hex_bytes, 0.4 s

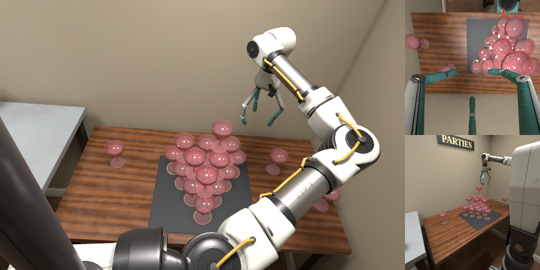R 247 620 733, 0 100 0, -86 0 52, 87, tips 0 -50 199, 44 25 199, -44 25 200. Base. Camera 1733, 5 70 71, 100 -7 0

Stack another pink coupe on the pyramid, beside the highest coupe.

59A5A6B5D800800800801800800800800800800800800800800800800
